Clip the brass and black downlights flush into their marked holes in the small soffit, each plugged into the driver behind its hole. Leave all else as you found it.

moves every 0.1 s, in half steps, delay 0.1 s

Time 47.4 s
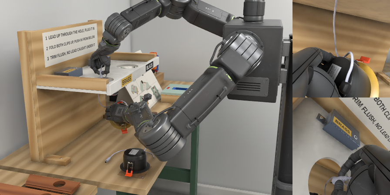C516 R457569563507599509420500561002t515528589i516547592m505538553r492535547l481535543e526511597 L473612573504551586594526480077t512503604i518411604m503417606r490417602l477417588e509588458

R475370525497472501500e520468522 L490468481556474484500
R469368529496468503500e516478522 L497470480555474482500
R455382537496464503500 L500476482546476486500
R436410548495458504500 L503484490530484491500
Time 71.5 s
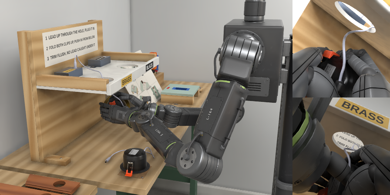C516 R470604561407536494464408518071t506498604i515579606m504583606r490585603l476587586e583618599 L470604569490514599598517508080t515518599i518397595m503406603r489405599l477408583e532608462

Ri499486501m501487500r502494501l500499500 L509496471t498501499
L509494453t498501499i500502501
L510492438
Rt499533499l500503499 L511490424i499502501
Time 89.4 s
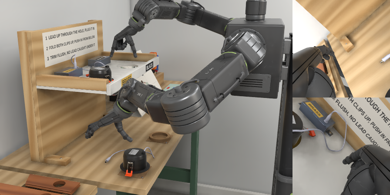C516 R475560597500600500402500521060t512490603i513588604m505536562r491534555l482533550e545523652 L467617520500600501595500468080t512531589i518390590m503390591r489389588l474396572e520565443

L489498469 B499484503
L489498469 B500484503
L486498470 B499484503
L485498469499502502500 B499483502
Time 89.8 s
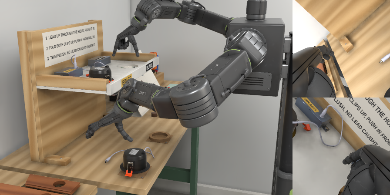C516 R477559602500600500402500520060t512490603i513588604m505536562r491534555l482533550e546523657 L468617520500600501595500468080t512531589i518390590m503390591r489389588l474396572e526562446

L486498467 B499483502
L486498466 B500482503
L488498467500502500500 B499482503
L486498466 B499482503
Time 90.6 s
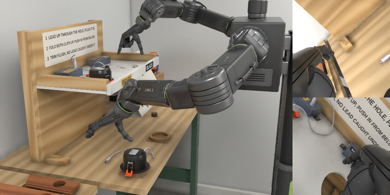C516 R481560614500600500402500518060t512490603i513588604m505536562r491534555l482533550e550523670 L468617521500600501595501468080t512531589i518390590m503390591r489389588l474396572e536557455

L485498465 B499482503
L486498466 B499482502
L486498467 B499482502
L487498468 B499482503
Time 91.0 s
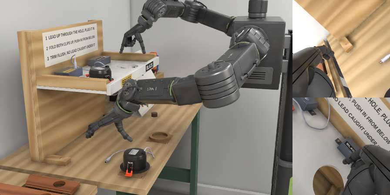C516 R483560620500600500402500518060t512490603i513588604m505536562r491534555l482533550e551523677 L468617521500600501595500468080t512531589i518390590m503390591r489389588l474396572e541555460

L486498467497502501500 B500483503
L487498468 B500484503
L487498468 B499484502
L486498470 B499484502
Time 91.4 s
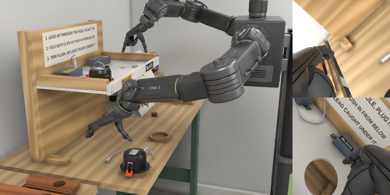C516 R485560626500600500401500517060t512490603i513588604m505536562r491534555l482533550e553523683 L468617521500600500595500468080t512531589i518390590m503390591r489389588l474396572e545554465

L490498472 B499485502
L489498474502502501500 B500486503
L489498474 B499487502
L489498474 B499487502
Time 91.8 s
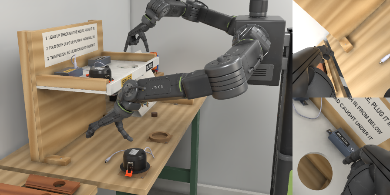C516 R486560631500600500401500516060t512490603i513588604m505536562r491534555l482533550e554523688 L468617521500600500595500468080t512531589i518390590m503390591r489389588l474396572e549553470

L490498477 B499488502
L493498478 B500488502
L492498480 B500489502
L493498483 B500490502
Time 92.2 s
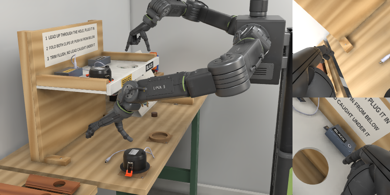C516 R488560635500600500401500516060t512490603i513588604m505536562r491534555l482533550e555523693 L468617521500600501595501468080t512531589i518390590m503390591r489389588l474396572e551553474

L495498484 B500492501
L495498484 B499493501
L496498486 B499494501
L497498489500502500500 B500494501
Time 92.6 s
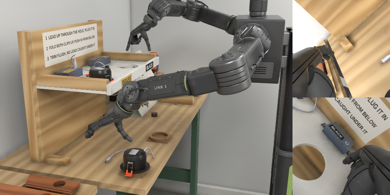C516 R488560637500600500401500515060t512490603i513588604m505536562r491534555l482533550e556523696 L468617520500600501595501468080t512531589i518390590m503390591r489389588l474396572e553552478

L499496493 B500495500
L497498496 B500496501
L499498497
B500499500
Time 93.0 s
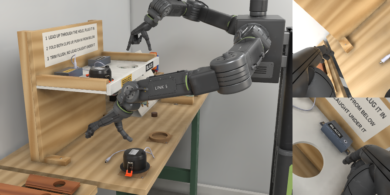C516 R489560639500600500401500515060t512490603i513588604m505536562r491534555l482533550e556523698 L467617521500600501595500468080t512531589i518390590m503390591r489389588l474396572e554552479

hold
hold
hold
hold
hold
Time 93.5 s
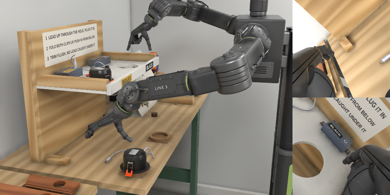C516 R489560639500600500401500515060t512490603i513588604m505536562r491534555l482533550e556523698 L467617520500600501595501468080t512531589i518390590m503390591r489389588l474396572e554552480

hold
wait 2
L522500509500514500500
L541502517500528500500
L558504524500540500500
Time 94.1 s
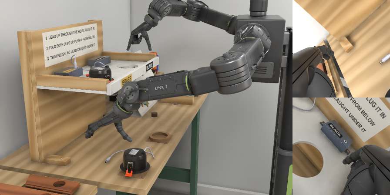C516 R489560639500600500401500515060t512490603i513588604m505536562r491534555l482533550e556523698 L468617521500600501594500466080t512531589i518390590m503390591r489389588l474396572e554552480

L561506526500544500500
L563506527500546500500
L562506528500546500500
L562506528498546499500
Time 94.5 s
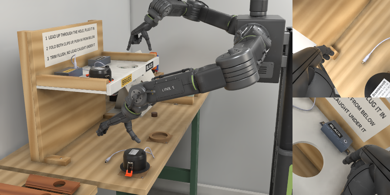C516 R489560639500600500401500515060t512490603i513588604m505536562r491534555l482533550e556523698 L477618524500600500584501446080t512531589i518390590m503390591r489389588l474396572e558549478

L558504526500544500500
L544504519500532500500
hold
hold
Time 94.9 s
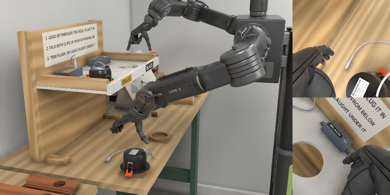C516 R489560639500600500401500515060t512490603i513588604m505536562r491534555l482533550e556523698 L486619528499600500568500427080t512531589i518390590m503390591r489389588l474396572e560546476

hold
hold
hold
L506528501498500499500t500495505i500505505m500505505r500505505l502506506
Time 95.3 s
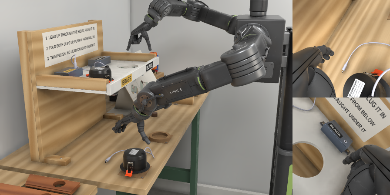C516 R489560639500600500401500515060t512490603i513588604m505536562r491534555l482533550e556523698 L487619529500600500566500425080t512531589i518390590m503390591r489389588l474396572e560546476

L509556500t500490509i500511509m500511509r500511509l502510510
L510570498t500489508i500513509m500512509r500512509l501511510
L505562498t500492505i500513508m500513508r500513508l500505504
L504550500500500500500t500495503i500506504m500506504r500506504l500503502
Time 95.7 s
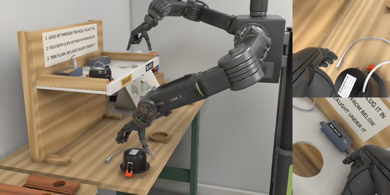C516 R489560639500600500401500515060t512490603i513588604m505536562r491534555l482533550e556523698 L488628528500600500566500425080t512521597i518402599m503401600r489400597l476407583e559549477

L504540502t500497502i500505503m500505503r500505503
L504526502t500496502
Li500504502
Lt501490503i500509503m500506501
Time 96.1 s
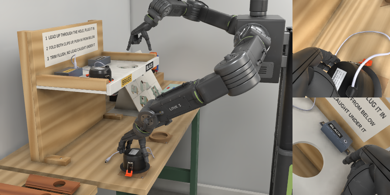C516 R489560639500600500401500515060t512490603i513588604m505536562r491534555l482533550e556523698 L488634528501600500566500425080t512516601i518408603m503407604r490407601l477411585e557552478

Lt500501500i500499500m500501500
Lt500500501m500499500l500498499
Lt500502500
Li500499499
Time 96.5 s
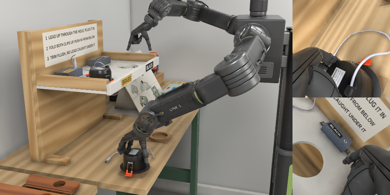C516 R489560639500600500401500515060t512490603i513588604m505536562r491534555l482533550e556523698 L488635528500600500566500425080t512514602i518408603m503408604r490407601l477411585e557553478

Ll499499499
L502496501
Ll499499499
Ll499497498
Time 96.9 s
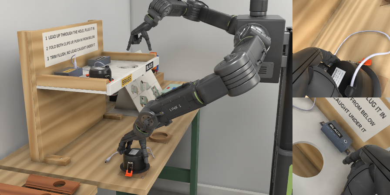C516 R489560639500600500401500515060t512490603i513588604m505536562r491534555l482533550e556523698 L488634528500600500566500425080t513513602i518408603m503408604r490407601l477411585e557553478

Ll500497498
Ll500497498
hold
Ll500499499
Lt500495502i500503502m500504501r500505501l500506504
Lt500490502i500508503m500510501r500510501l500510506
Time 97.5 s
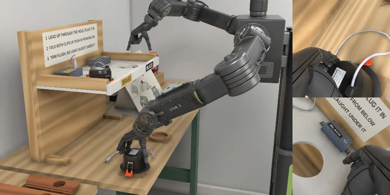C516 R489560639500600500401500515060t512490603i513588604m505536562r491534555l482533550e556523698 L488634528500600500566500425080t513513602i518408603m503408604r490407601l476409584e557553478

Lt500488502i500512502m500512501r500511501l500510505
Li500510501m500507500r500506500l500504502
Lt500496501i500501501m500501501r500505500l500502501
Lt500479502i499507502m500504500
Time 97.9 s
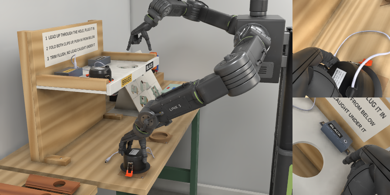C516 R489560639500600500401500515060t512490603i513588604m505536562r491534555l482533550e556523698 L488634528500600500566500425075t513505604i518417605m503417605r490418602l477420590e557553478

Lt501463499i499517502m500509500
L501498503t502455495i499523502m500513500r500507501
hold
Li499523501m501514500
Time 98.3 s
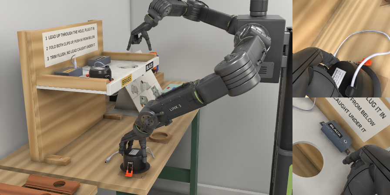C516 R489560639500600500401500515060t512490603i513588604m505536562r491534555l482533550e556523698 L488634528500600500566499425073t513502605i518417606m503416605r489420602l476420590e557553478

hold
hold
L504476509500496500500
L504458522500490500500
L507458551500476500500
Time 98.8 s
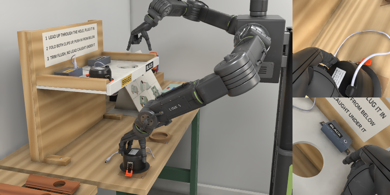C516 R489560639500600500401500515060t512490603i513588604m505536562r491534555l482533550e556523698 L488634528501600500567499425072t514502605i518417605m503416605r489420602l476420590e557553478

L508474579498462499500t500457494r501506500
L510490600500450500500
L507498610499444502500
L506500612501442503500
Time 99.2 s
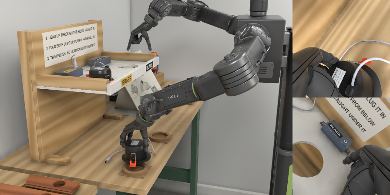C516 R489560639500600500401500515060t512490603i513588604m505536562r491534555l482533550e556523698 L489629539502600499578498438072t514501605i518417605m503416605r489420602l476420590e556554479

L505500614500442504500
L508500613501442503500e443592565
L508502608501444503500e442592576
L508514588501454503500t499458494r501507500
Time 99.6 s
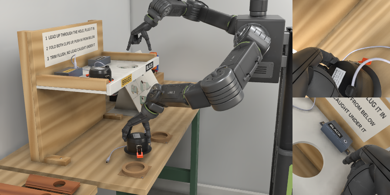C516 R489560639500600500401500515060t512490603i513588604m505536562r491534555l482533550e556523698 L490630557501600499594498466072t513501605i518417605m503416605r489420602l476420590e549567486

L507526563501468503500
L506536535
L505536516
L504524505500498500500
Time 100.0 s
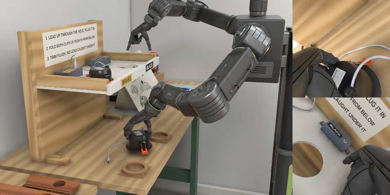C516 R489560639500600500401500515060t512490603i513588604m505536562r491534555l482533550e556523698 L490634569500600500599500487072t512502605i518417605m503416605r489420602l476420590e543578496

hold
hold
hold
L502498501
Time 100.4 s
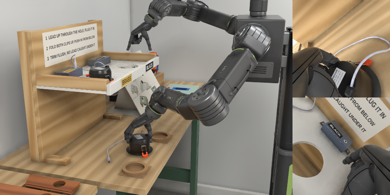C516 R489560639500600500401500515060t512490603i513588604m505536562r491534555l482533550e556523698 L490637569501600500599499488072t512502605i518417605m503416605r489420602l476420590e543580497

hold
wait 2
Lt500474500i499514502m501509501r501505501
Lt500496500i500502500m500502500r500501500
Lt500501500i500499500m500499500r500499500l500499500
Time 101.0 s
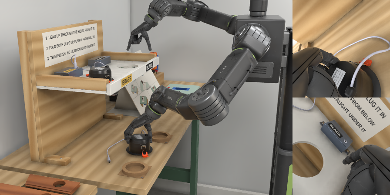C516 R489560639500600500401500515060t512490603i513588604m505536562r491534555l482533550e556523698 L490637569501600500599499488073t512502605i518417605m503416605r489420602l476420590e543580497

Lt500501500i500499500m500498500r500498500l500498499
Lt500501501i500498500m500498500r500498500
Lt500501500i500498500m500497500r500497500l500497499
Lt500506499i500495498m500494499r500491499l500494497
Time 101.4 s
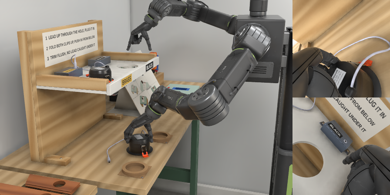C516 R489560639500600500401500515060t512490603i513588604m505536562r491534555l482533550e556523698 L490637569501600500599499488079t512505604i518414605m503414605r489418602l477420590e543580497

L502500501t501507498m500496499r500491499l500492496
Ll500493496
Lt500502499i499497498
Li499496498
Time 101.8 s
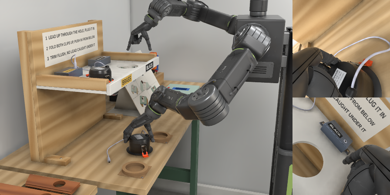C516 R489560639500600500401500515060t512490603i513588604m505536562r491534555l482533550e556523698 L490637569500600500599500488080t513512603i518412605m503409604r489409601l477412586e543580497

hold
Li500495497
Li500495497
L502488501i500496497
L502464501t501500500i500499499
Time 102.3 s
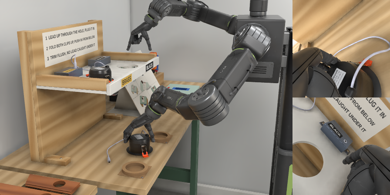C516 R489560639500600500401500515060t512490603i513588604m505536562r491534555l482533550e556523698 L490637569501600500599499488080t512512602i517410604m503409604r489408601l477411585e543580497

L496444495
L483442484504504500500
L463458467508508498500
L438484447516512495500
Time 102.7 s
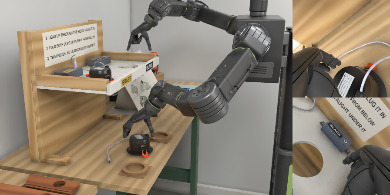C516 R489560639500600500401500515060t512490603i513588604m505536562r491534555l482533550e556523698 L489631568500600500599500488080t513512602i517412605m503409604r489408601l477411585e543577496

L418506429522516493500
L403520417525518495500
L397524412527520496500
L396526411527520496500
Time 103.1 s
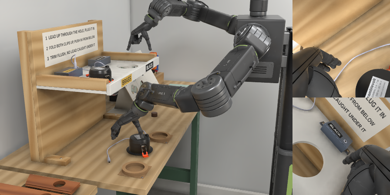C516 R489560639500600500401500515060t512490603i513588604m505536562r491534555l482533550e556523698 L478630559505599510598497479080t513512602i517412605m503409604r489408601l477411585e544571491

L406522421526516498500
L436512446
hold
hold
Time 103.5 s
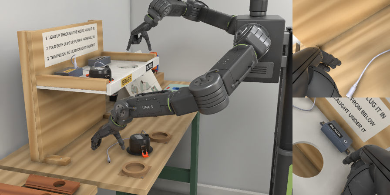C516 R489560639500600500401500515060t512490603i513588604m505536562r491534555l482533550e556523698 L462634547510597523595498469080t513512602i517412605m503409604r489408601l477411585e542570492

hold
hold
hold
hold
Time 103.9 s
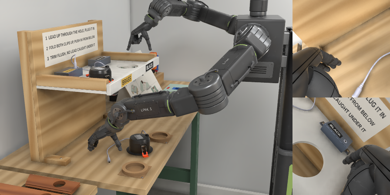C516 R489560639500600500401500515060t512490603i513588604m505536562r491534555l482533550e556523698 L461634545509597524595499469080t513512602i517412605m503409604r489408601l477411585e542570492

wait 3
Lm500504500r500501501
Li498498499m500524498r500515502l500504502
Lt500499500i497499499m501545482r501543492l502527506
Lt499499501i496499499m502544466r502554467l505552491
